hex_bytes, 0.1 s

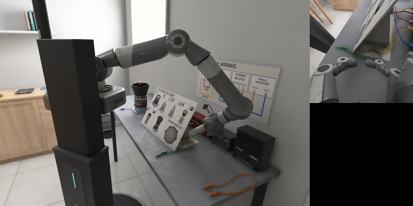R 212 462 828, -60 69 41, 69 19 69, 17, tips 0 -22 157, 30 124 158, 0 18 158, -30 120 162. Base. Camera 579, 0 33 94, 100 -1 0

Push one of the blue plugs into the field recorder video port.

7BA8627F587075C690D9E8008008008008008008008008008007F180C800800800
